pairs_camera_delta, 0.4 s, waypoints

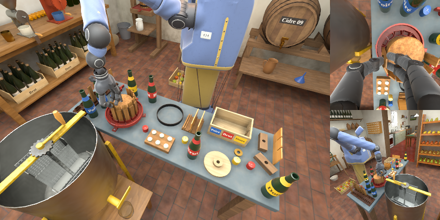R -288 -36 867, 0 66 75, 44 -67 59, 3, tips 0 -13 177, 15 13 178, -15 13 178. Base. Camera 824, 1 -66 -75

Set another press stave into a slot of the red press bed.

position x=-1 y=+12 z=+10 rotation rx=+0.6 ry=+0.2 rz=-0.1 grip=-3 thumb thumb_x=+0 thumb_y=+9 thumb_z=-4 index index_x=+0 index_y=-7 index_z=-3 middle middle_x=+0 middle_y=-7 middle_z=-3 | base forward=+0 left=+0 turn_left=+0.0
